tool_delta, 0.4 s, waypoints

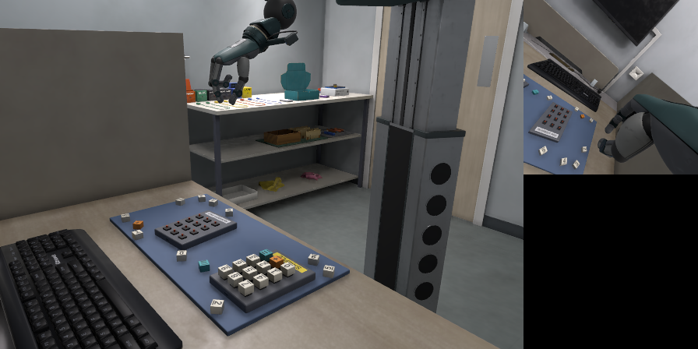R -80 102 889, -14 99 -8, -88 -16 -44, 4, tips 16 33 123, 16 60 124, 6 43 73. Camera 365, 0 30 95, 100 0 0

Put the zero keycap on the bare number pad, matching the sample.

R611603458518501476509t499494502i499507502m500500502
